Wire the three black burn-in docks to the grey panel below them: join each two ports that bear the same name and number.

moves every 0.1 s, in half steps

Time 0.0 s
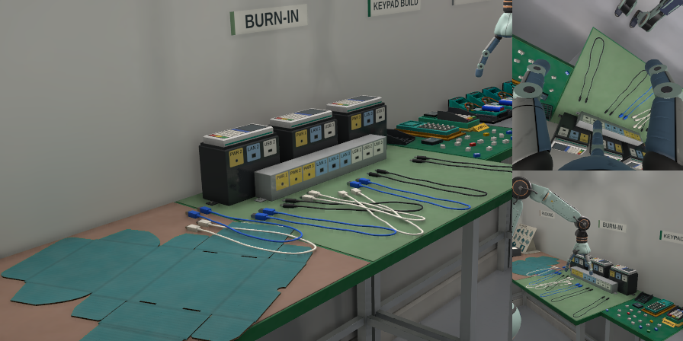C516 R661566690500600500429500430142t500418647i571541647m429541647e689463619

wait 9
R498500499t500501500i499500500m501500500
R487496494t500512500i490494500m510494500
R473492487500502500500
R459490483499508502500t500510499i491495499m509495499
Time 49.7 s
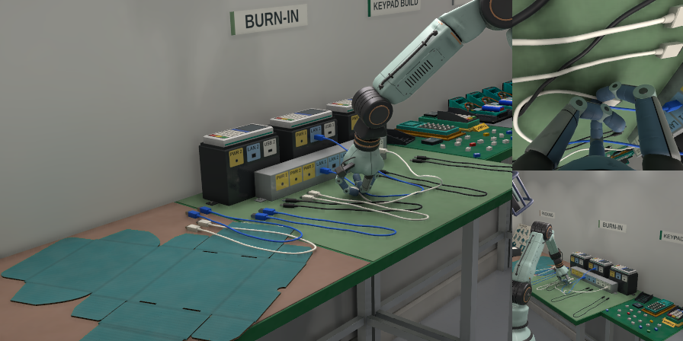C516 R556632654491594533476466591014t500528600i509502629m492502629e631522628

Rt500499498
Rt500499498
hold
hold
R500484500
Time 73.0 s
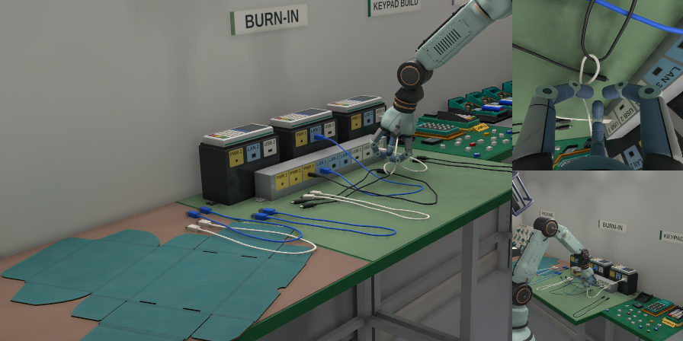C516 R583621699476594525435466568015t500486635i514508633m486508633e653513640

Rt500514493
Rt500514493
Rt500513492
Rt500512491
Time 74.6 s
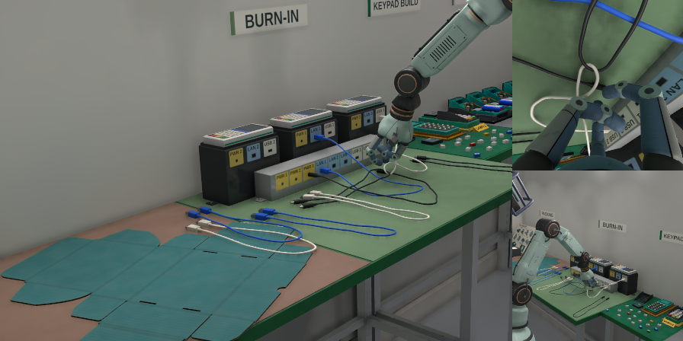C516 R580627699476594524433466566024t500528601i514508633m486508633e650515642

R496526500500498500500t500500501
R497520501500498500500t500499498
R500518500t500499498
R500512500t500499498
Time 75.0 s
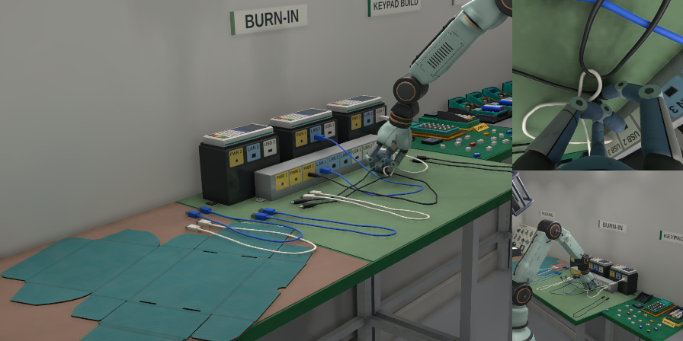C516 R580631699476594524432466565024t500527599i514508633m486508633e648517644

R501508498
R504504495
R508500493
R509498491t500501501
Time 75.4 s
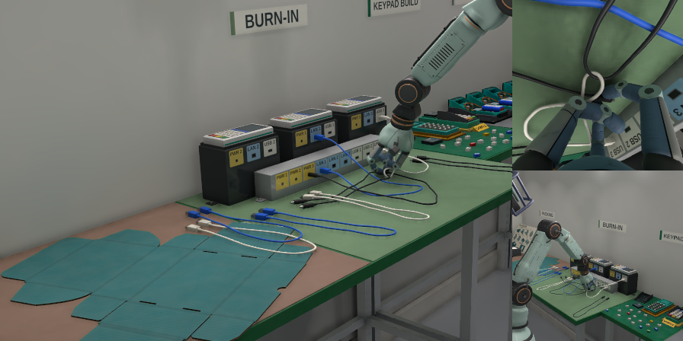C516 R581632698475594524432466565024t500527599i514508633m486508633e648516644

R509500491t500501502
R508502493t500501502
R507500494
Rt500499498
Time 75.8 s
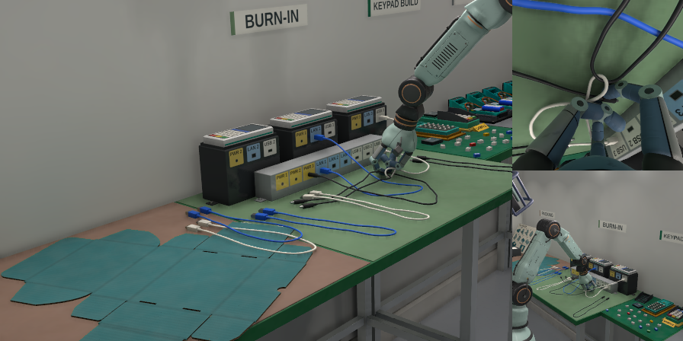C516 R582632696475594524432466565024t500528601i514508633m486508633e649516643

R504500497t500499498
hold
R500500500
hold
Rt500500501
Ri495497501m505497501
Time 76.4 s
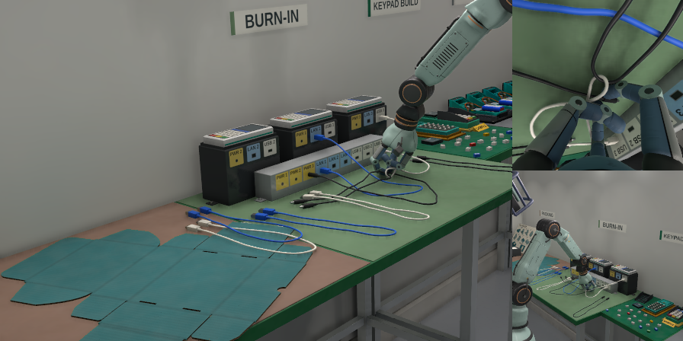C516 R583632696476594524432466565024t500527599i514508633m486508633e649515643

Rt500501502i494496498m505497500
Ri492495494m508495494
Ri492495493m508495493
Rt500499498i491496493m508495493
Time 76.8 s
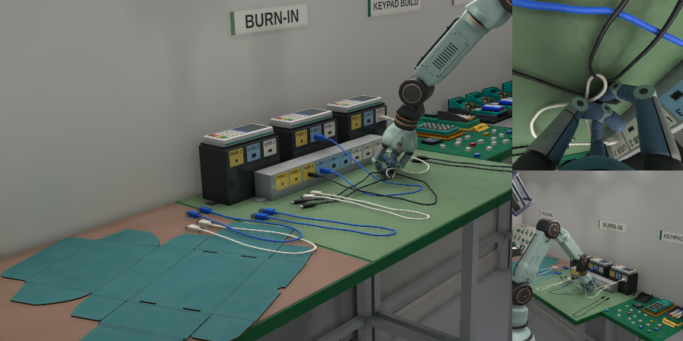C516 R583632696476594524432466565015t500528600i508502630m491504630e649515643

Ri491498493m509497493
Ri490500493
hold
Ri493501496
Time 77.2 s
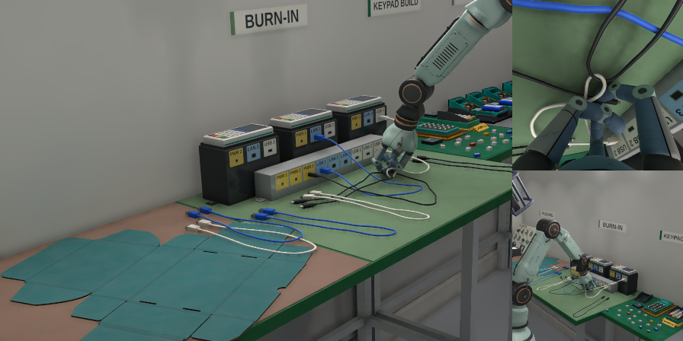C516 R583632696476594524432466565014t500527598i508501629m491503630e649515643

Rt500500501
hold
hold
R500486500
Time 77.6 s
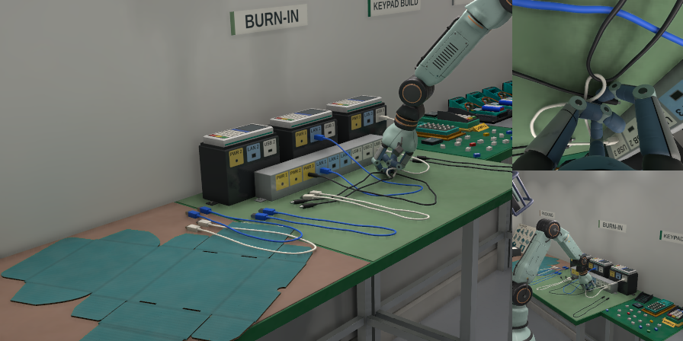C516 R583632696476594524432466565014t500527599i508502629m491503630e649515643

R499468502
R500442509498502499500
R500424522496504498500
R497420547493508497500
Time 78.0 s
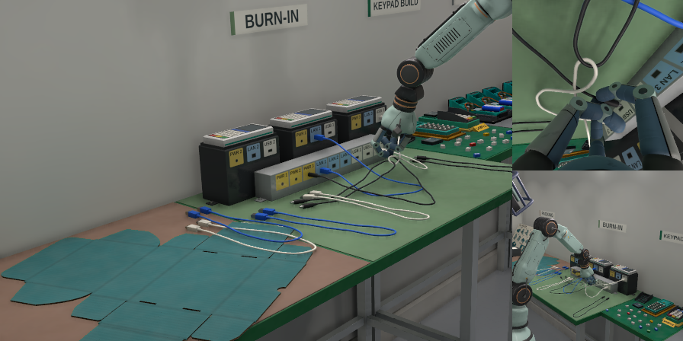C516 R583618699477595522433468567014t500527599i508502629m491503629e653512640

R496424569492510494500
R496440584492510494500
R493456585494508495500
R486474575495506497500
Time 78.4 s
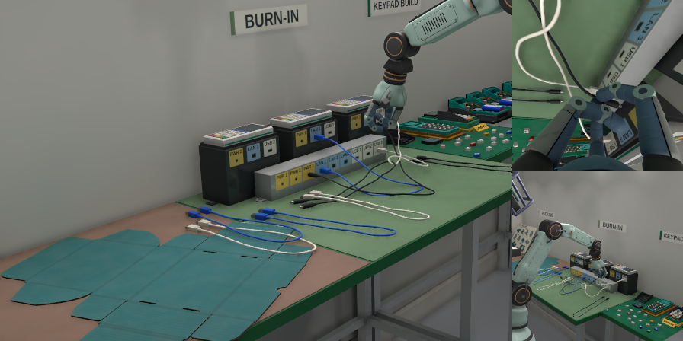C516 R581606716482597518437474573014t500527599i508502629m491503629e651516646

R481490559496506498500
R482502538
R486506520
R491506509
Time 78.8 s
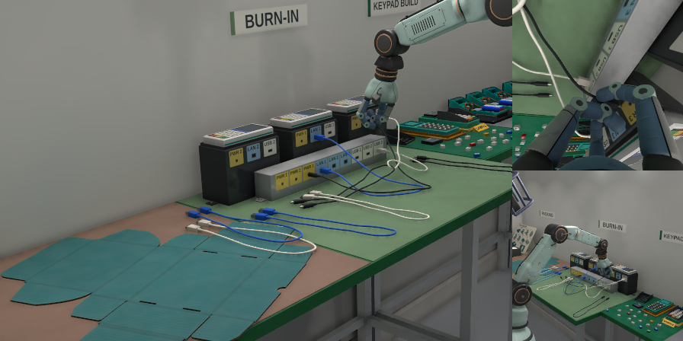C516 R578606724483597517438476575014t500527599i508502629m491503629e646522653

hold
hold
hold
hold
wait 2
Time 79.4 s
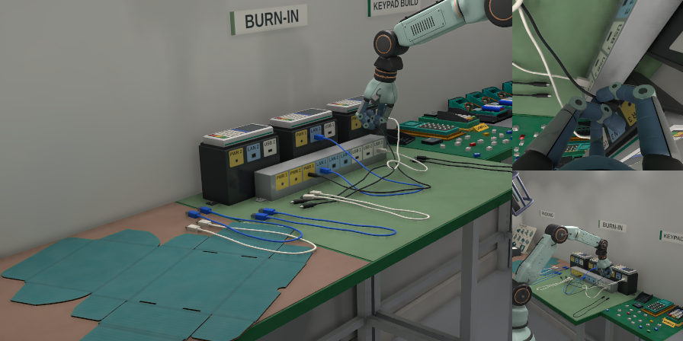C516 R578607724483597517438476575014t500527599i508502629m491503629e646522653

R496498505494496493500
R491498509489494486500
R490502513485492484500
R490502511487492485500
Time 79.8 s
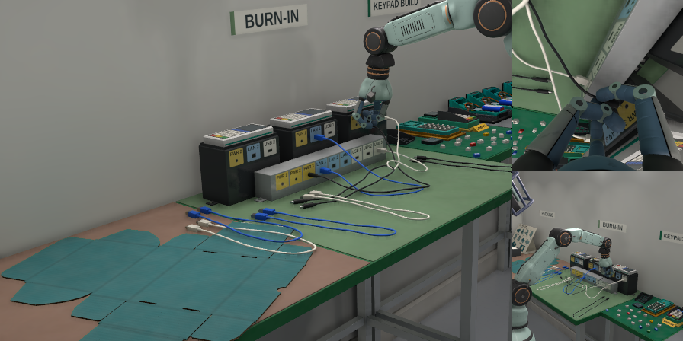C516 R576606726491599509433488573014t500527599i508502629m491503629e641528658

R490502511492496489500
R489500510
R491500509
R492500507
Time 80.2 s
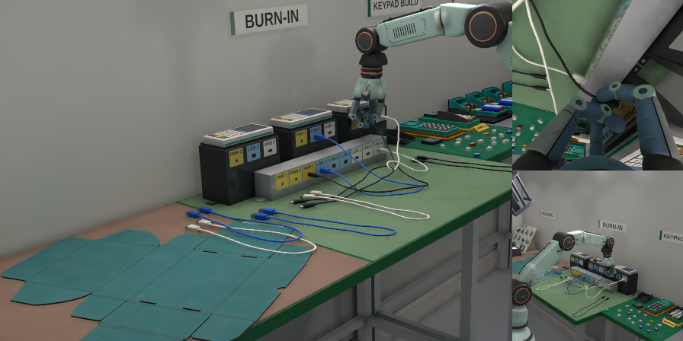C516 R574607728494600506432492573014t500527599i508502629m491503629e637534662

R495500506
R496500505
hold
hold
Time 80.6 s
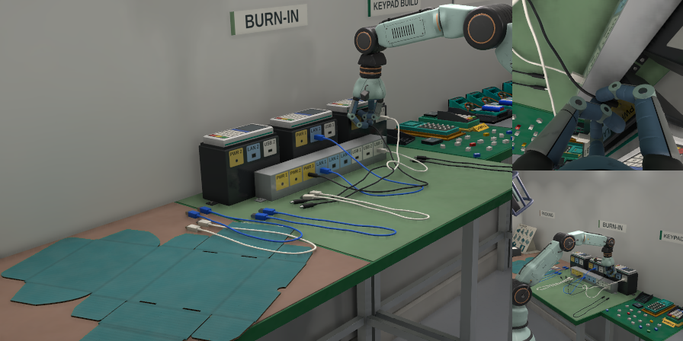C516 R574606728494600506432492573014t500527599i508501629m491502629e637536662

hold
hold
R494500504
R490500506501500503500
R489502510506498505500
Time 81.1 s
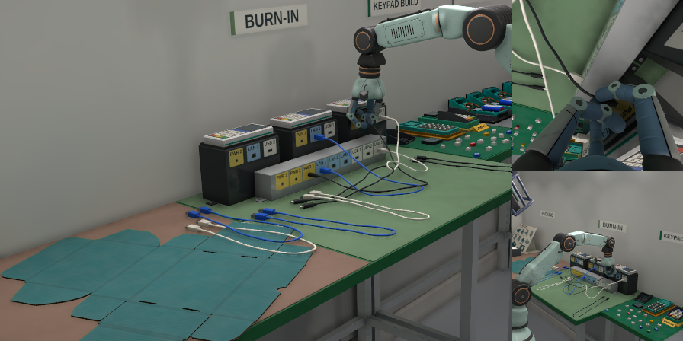C516 R573606729494600506432491573014t500527599i508500629m492501629e636536663

R489502510511498510500
R488500512512496512500
R488500512512496512500
R487500514514496513500
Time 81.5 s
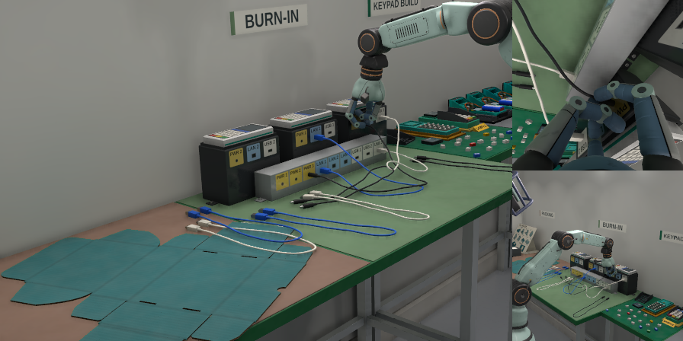C516 R571607730486598514431480570014t500527599i508498628m491498627e639532660

R487498514514498513500
R488498512
Rt500500499i495504499
R489500508502500501500t500500498
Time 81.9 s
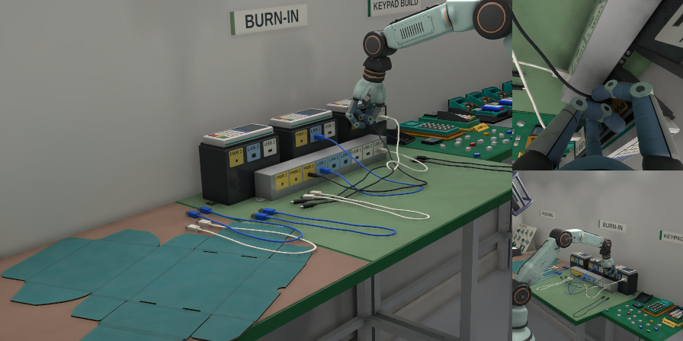C516 R570607731481596519432473568016t500527599i509495626m491494626e640529659

Rt500500499m505504499
hold
R493498506
R496498503t500500501i497504500m506506499
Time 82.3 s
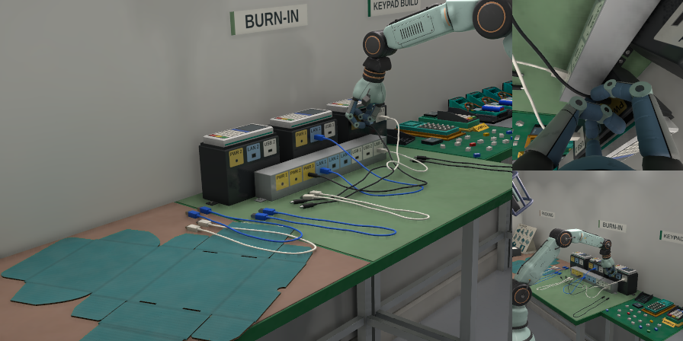C516 R570607732481596520432472568017t500527598i509494626m491493626e640529658

R501498498
R505498494
R506498492t500501502
R507498490i496500498m506502497
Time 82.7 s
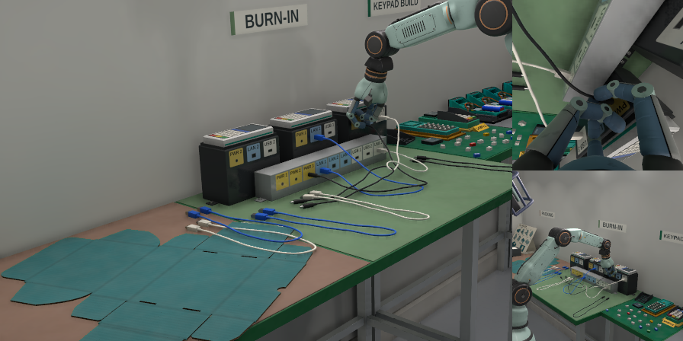C516 R571607730480596520432472568015t500528600i509498628m491498628e642528657

R509498491t500500499m506500496
R506498492t500499498i496499497
Ri496500498
Ri496501498m506499495
hold
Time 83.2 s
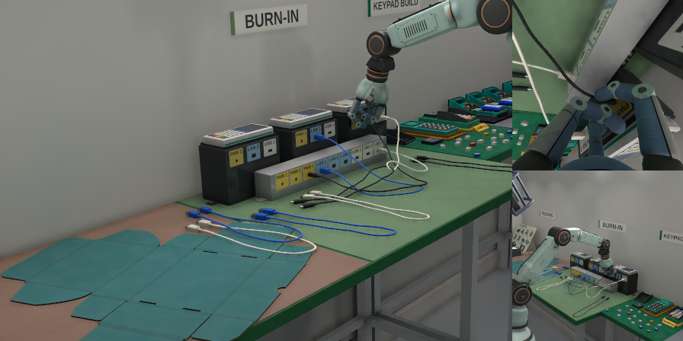C516 R572606729480596520432472568014t500527598i509499628m492499628e642526656

R504498497t500490514i503505504m497505504
R504486495t500464532i508508505m492508505
R502472490t500461529i508509505m492510505
R496458471t500470518i504506502m495507502
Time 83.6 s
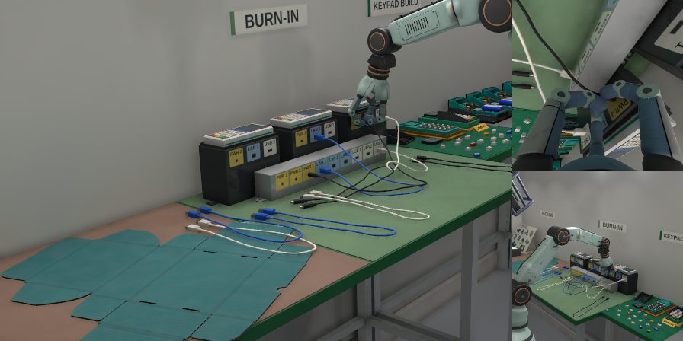C516 R573603728480596520432472568006t500498626i514506633m486506633e643525655

R485456448501498503500t500486506i500502500m500502500
R471468426501496503500
R459486414501496503500
R450500410502496505500
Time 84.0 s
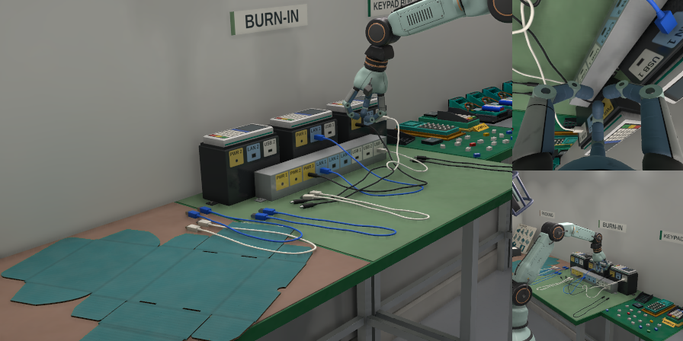C516 R567597714478595520431470566017t500484632i515509633m486509633e645519647

R450506410502496505500
R449508407502498505500
R450508410500498504500
R448508409500496504500
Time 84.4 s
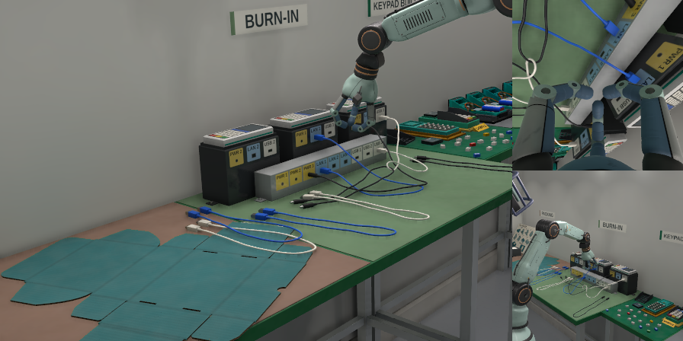C516 R556598694475594522431467565017t500484632i514509633m486509633e644517640

R450508410502496505500
R450510410502496505500
R452512411502496505500
R451522412500496504500
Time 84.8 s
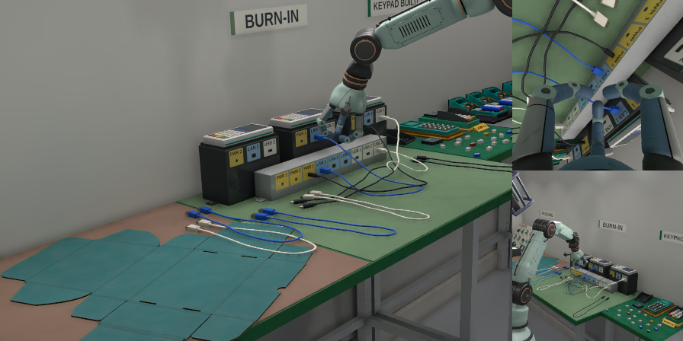C516 R545601675471593523431463562017t500484632i514509633m486509633e641517634

R453534418499496506500
R463552434501496507500
R474566452
R487566476501498503500
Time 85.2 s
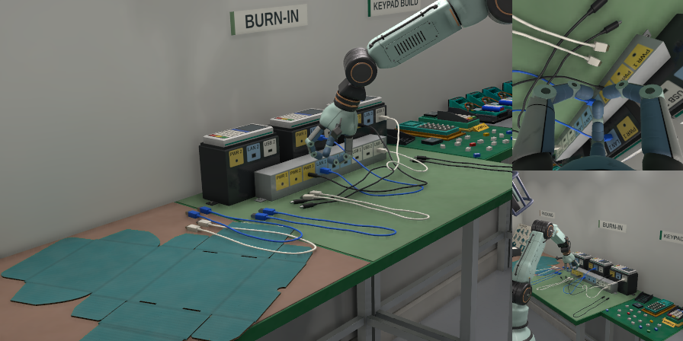C516 R536611660467592523431460560017t500484632i514509633m486509633e635520631

R496558489499498502500
R499542497499498502500
R500528500
R500514500
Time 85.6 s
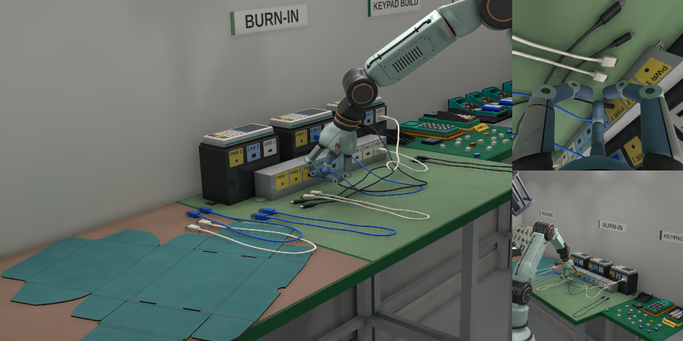C516 R536621659466591522430459559017t500484632i514509633m486509633e631522632

hold
hold
hold
Rt500505505
Rt500508502
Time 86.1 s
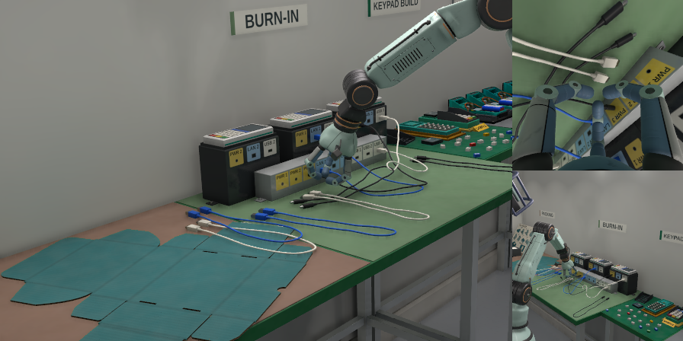C516 R536621659466591522431459559015t500487635i514509633m486509633e631523632

Rt500514493
Rt500514493
Rt500513492
Rt500512491
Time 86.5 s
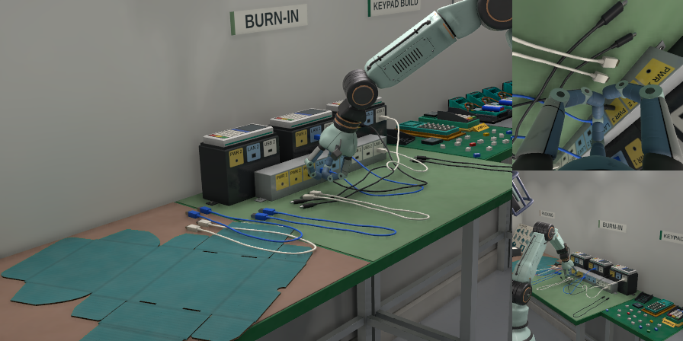C516 R536621659466591522431459559009t500504627i514509633m486509633e631523632

Rt500512490
Rt500511490
Rt500510489
Rt500510489
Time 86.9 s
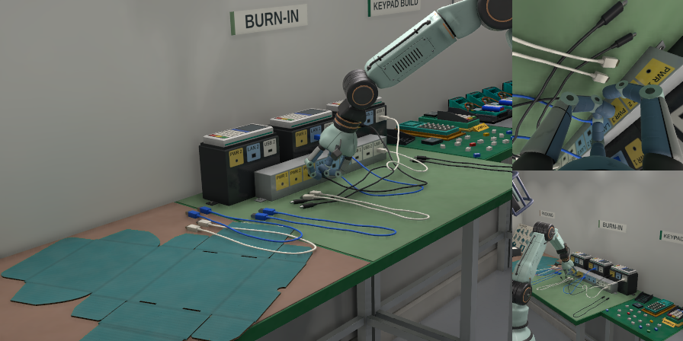C516 R536621659466591522431459559018t500518613i514509633m486509633e631523632

Rt500509488
Rt500508489
R500502500t500505492
R500510496498500499500
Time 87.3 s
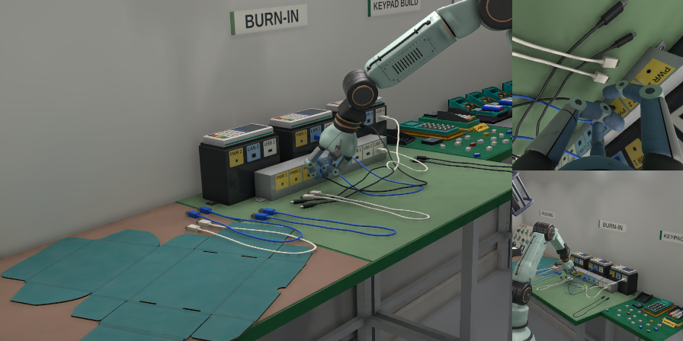C516 R536622659466591522431459559024t500527601i514509633m486509633e631523632

R501520489495500496500
R500526487496500494500
R500528487496498494500t500500501
R498526490495498496500
